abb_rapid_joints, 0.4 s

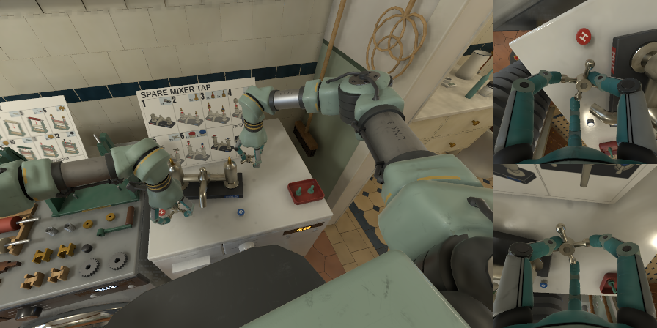R joints 87 34 -110 76 -110 81 -38, 577 -250 914, 0 0 -100, -55 -83 0, 48, tips 0 -30 146, 29 16 146, -29 16 146. L joints 82 21 -102 101 -128 92 54, 462 54 914, 0 0 -100, 100 -1 0, 48, tips 0 32 146, 27 -16 146, -28 -16 146. Torso joints 451. Base. Head -22 49. Camera 101 -31 1484, 61 -25 -75, -38 -93 0
T_ROB_R: MoveAbsJ [87.4,34.4,-109.7,76.2,-110.4,81.3,-38.1], vmax, fine, tool0;
T_ROB_R: g_MoveTo 48.4;
T_ROB_R: Set_thumb [0.0,-30.4,145.9];
T_ROB_R: Set_index [28.8,16.2,146.1];
T_ROB_R: Set_middle [-28.8,16.4,146.3];
T_ROB_L: MoveAbsJ [82.0,20.6,-101.9,100.6,-127.9,91.7,54.4], vmax, fine, tool0;
T_ROB_L: g_MoveTo 47.8;
T_ROB_L: Set_thumb [0.0,31.7,146.4];
T_ROB_L: Set_index [27.1,-15.6,146.3];
T_ROB_L: Set_middle [-28.4,-16.3,146.0];
Set_torso [451.1];
Set_base [0.0,0.0,0.0];
Set_head [-22.2,48.7];

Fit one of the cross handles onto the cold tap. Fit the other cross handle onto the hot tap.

T_ROB_R: MoveAbsJ [100.3,34.7,-111.6,85.6,-106.4,89.2,-66.3], vmax, fine, tool0;
T_ROB_R: g_MoveTo 33.9;
T_ROB_R: Set_thumb [0.0,-19.6,142.0];
T_ROB_R: Set_index [14.6,7.5,141.1];
T_ROB_R: Set_middle [-14.7,7.9,141.6];
T_ROB_L: MoveAbsJ [91.6,17.8,-96.4,92.8,-120.4,101.0,57.3], vmax, fine, tool0;
T_ROB_L: g_MoveTo 32.8;
T_ROB_L: Set_thumb [0.0,20.1,142.6];
T_ROB_L: Set_index [11.4,-6.3,140.7];
T_ROB_L: Set_middle [-14.1,-8.0,140.6];
Set_base [-0.1,0.0,0.0];
Set_head [-22.1,48.7];
